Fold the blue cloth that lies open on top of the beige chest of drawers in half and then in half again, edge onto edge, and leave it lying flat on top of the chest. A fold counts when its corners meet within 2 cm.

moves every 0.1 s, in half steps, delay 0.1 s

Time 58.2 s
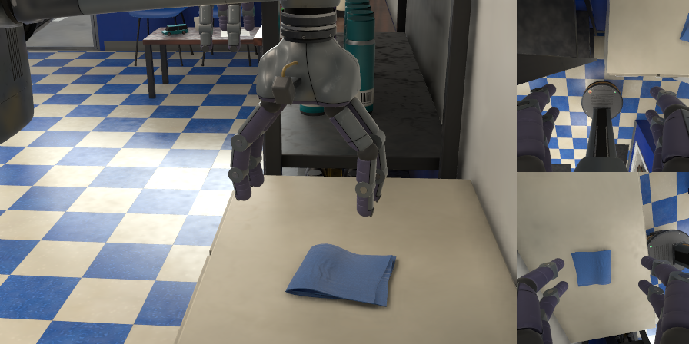C522 R513581439500600500408500538134t522423676i522577676m478577676r478423676e408522426 L485553543500600500488500401152t522588676i522412676m478412676r478588676e448504641

R507508503500520500500
R505506504499518498500
R505508504499518498500
R505508504500520500500
R507508503500520500500
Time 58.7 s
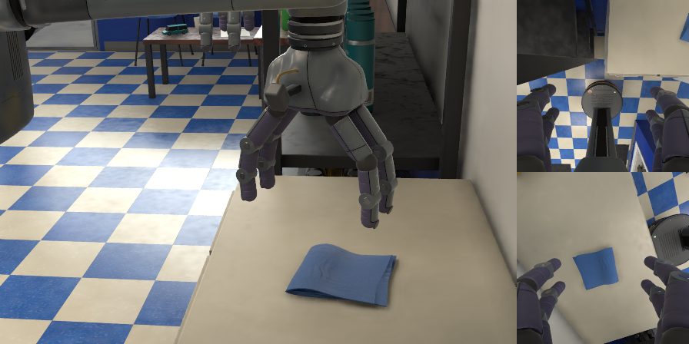C522 R514583439500600500417500555138t522421676i522578676m478578676r478422676e409522427 L485553543500600500488500401152t522588676i522412676m478412676r478588676e448504641

R508510504500520500500e507494507
R509514506500526500500
R512514506500532500500
R511514505500530500500
R508512502502524499500
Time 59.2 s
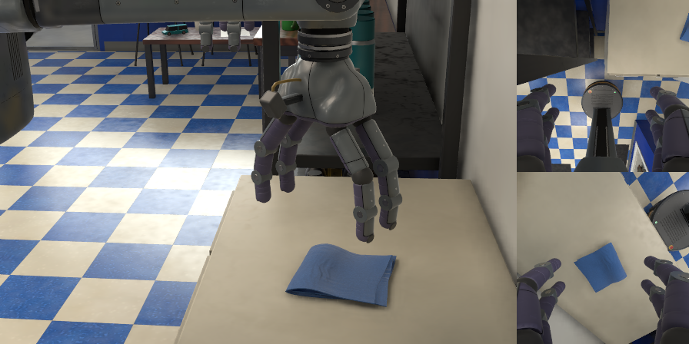C522 R517587441500600500433500574138t522421676i522578676m478578676r478422676e412522429 L485553543500600500488500401152t522588676i522412676m478412676r478588676e448504641

R507510503502518499500
R505510504500518500500
R508510504500518500500
R508510504500518500500
R508510504500520500500
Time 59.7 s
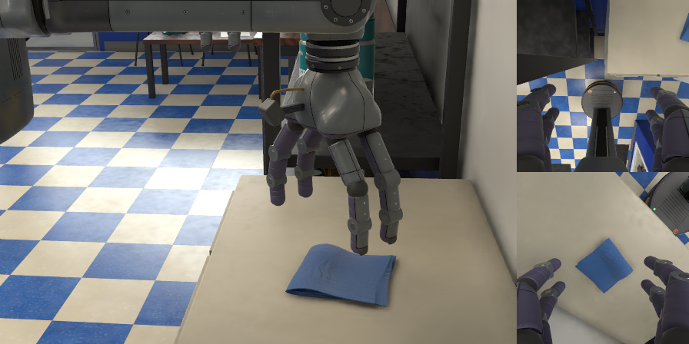C522 R519590442500600500448499585138t522421676i522578676m478578676r478422676e414523430 L485553543500600500488500401152t522588676i522412676m478412676r478588676e448504641

R507510503499520498500e506514498
R508510502499518498500
R509512503500518500500
R509512506500518500500
R509512506500520500500
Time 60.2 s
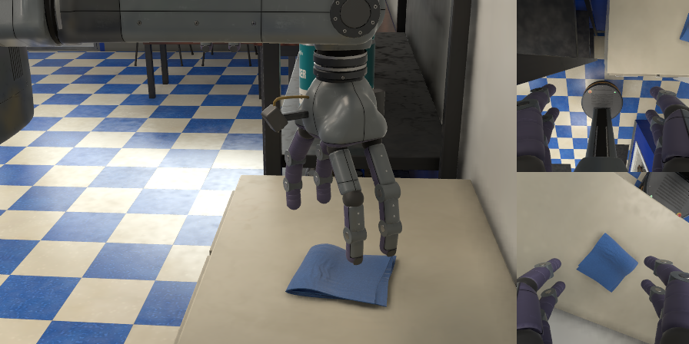C522 R522593443500600500464500593138t522421676i522578676m478578676r478422676e416525431 L485553543500600500488500401152t522588676i522412676m478412676r478588676e448504641

R509512503500520500500
R509512503500518500500
R508512504500518500500
R509512506500520500500
R511518505500528500500
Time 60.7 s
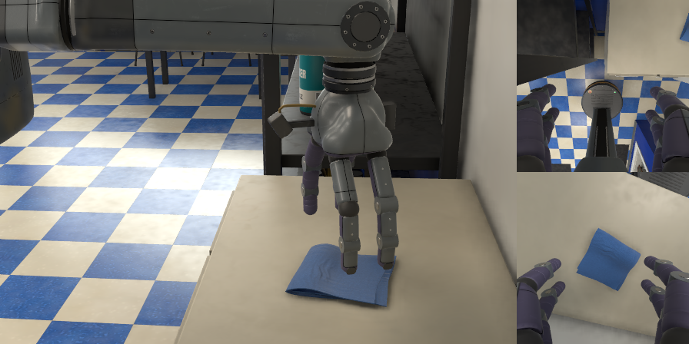C522 R524597444500600500483500599138t522421676i522578676m478578676r478422676e419527433 L485553543500600500488500401152t522588676i522412676m478412676r478588676e448504641

R513524505500534500500
R513526505499538498500
R509528503499538498500
R504528502500530500500
R503528501502522499500
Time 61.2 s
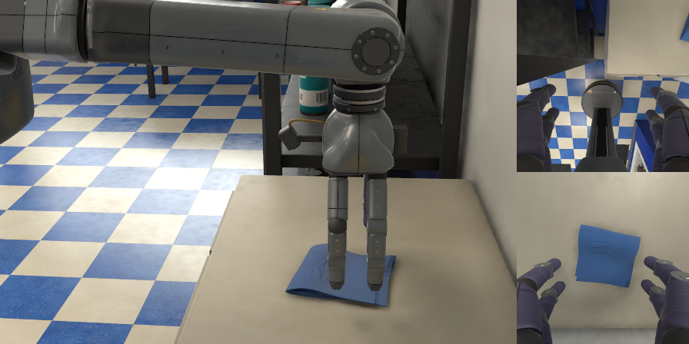C522 R527604445500600500516500599138t522421676i522578676m478578676r478422676e422529435 L485553543500600500488500401152t522588676i522412676m478412676r478588676e448504641

R503528501502512499500
R500528500500504500500
R500522500
R500516500
R498510501
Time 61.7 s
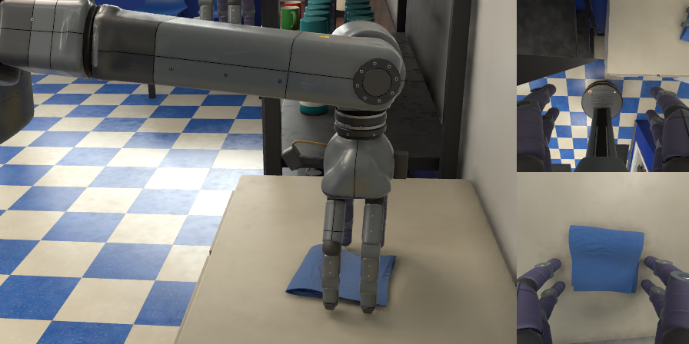C522 R528611445500600500522500598138t522421676i522578676m478578676r478422676e423532435 L485553543500600500488500401152t522588676i522412676m478412676r478588676e448504641

R498506501
R500502500
hold
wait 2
R499498503t500510500i500492500m500492500r500508500
Rt500513500i500489500m500489500r500511500
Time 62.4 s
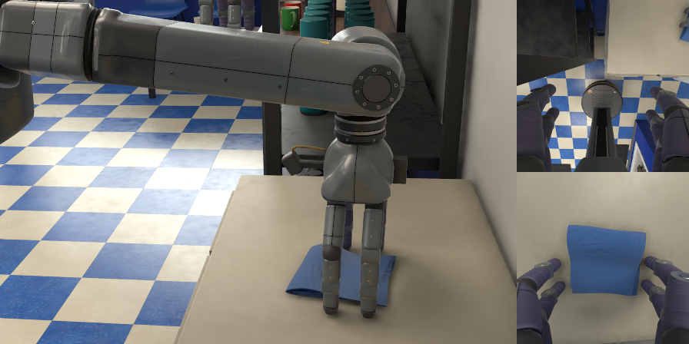C522 R528611445500600500522500598137t522422676i522578676m478578676r478422676e423532435 L485553543500600500488500401152t522588676i522412676m478412676r478588676e448504641

R499498503t500511500i500489500m500489500r500511500
R499500503t500501500i500495501m500494501r500506501
R502500503t500494500i500498500m500498500r500502500
Rt500498500i500498500m500499500r500501500
R499500503t500503499
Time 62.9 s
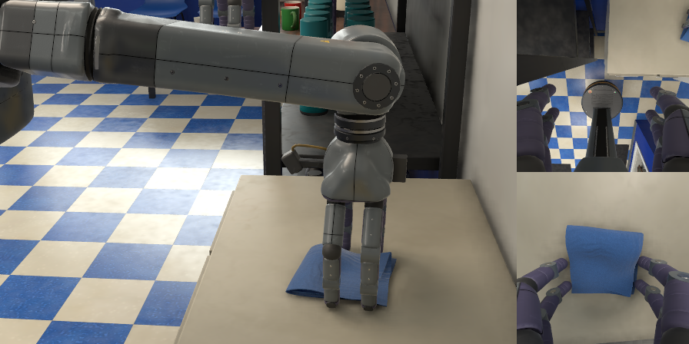C522 R528611446500600500522500598118t522429676i522566677m478566677r478434676e423532435 L485553543500600500488500401152t522588676i522412676m478412676r478588676e448504641

R499500503t500505500i500496500m500496500r500504500
Rt500513500i500483500m500482500r500518500
Rt500520501i500471499m500470499r500530499
Rt500498500i500505500m500506500r500495500
Ri500516499m500518499r500483499
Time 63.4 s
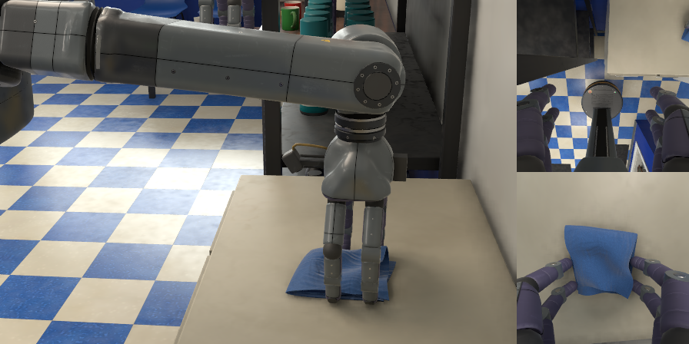C522 R528611446500600500522500598080t522447677i522546676m478546676r478453676e423532435 L485553543500600500488500401152t522588676i522412676m478412676r478588676e448504641

Rt500488499i500520499m500524498r500478499
Rt500496499i500508499m500515498r500491499
Ri500502500m500505499r500499500
Rt500501500i500499500m500497500r500502500
R499498503t500497500i500502500m500497501r500499500
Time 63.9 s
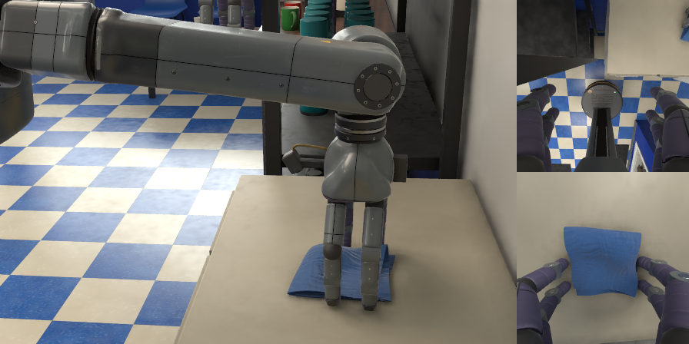C522 R528611446500600500522500598112t522435676i522566676m478570675r478433676e423532435 L485553543500600500488500401152t522588676i522412676m478412676r478588676e448504641

Rt500489500i500511500m500507501r500490500
R501500504t500488500i500514500m500511500r500487500
R501500504t500490500i500510500m500509500
hold
hold
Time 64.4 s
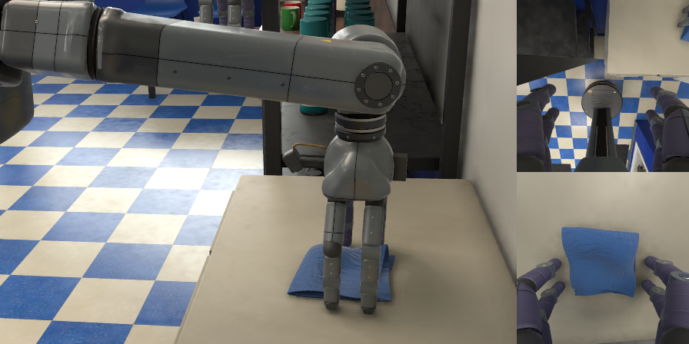C522 R528611447500600500522500598140t522420676i522579676m478580676r478421676e423532435 L485553543500600500488500401152t522588676i522412676m478412676r478588676e448504641

R500496500
R500492500
R500488500
R500476500
R500464500
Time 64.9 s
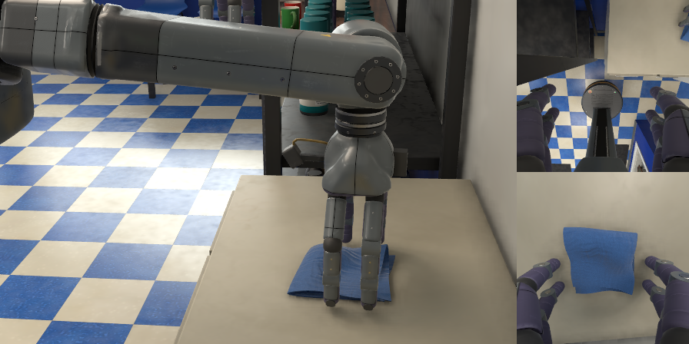C522 R528608447500600500522500598140t522420676i522579676m478580676r478421676e423531435 L485553543500600500488500401152t522588676i522412676m478412676r478588676e448504641

R498454501
R494450502e494476502
R491450501
R488448501
R486444500
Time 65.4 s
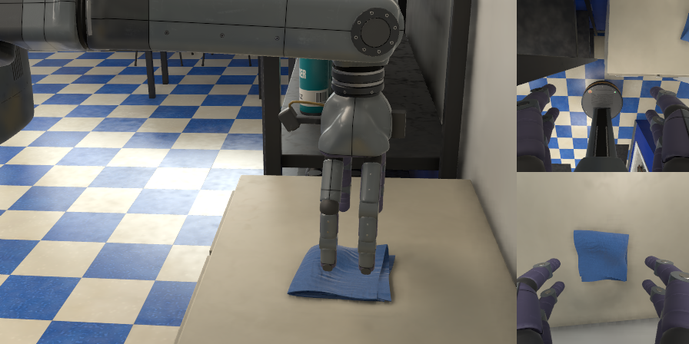C522 R526595447500600500522500598140t522420676i522579676m478580676r478421676e421525435 L485553543500600500488500401152t522588676i522412676m478412676r478588676e448504641

R483440500
R480436499
R478440500
R486462500
hold
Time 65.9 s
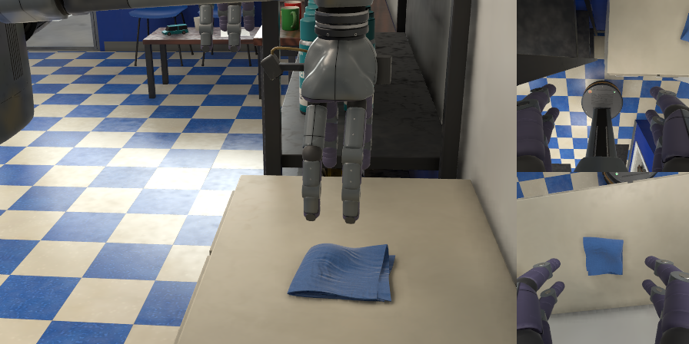C522 R521580447501600500522500598140t522420676i522579676m478580676r478421676e416520433 L485553543500600500488500401152t522588676i522412676m478412676r478588676e448504641

hold
hold
hold
hold
R500506500t500510500i500492500m500491500r500508500
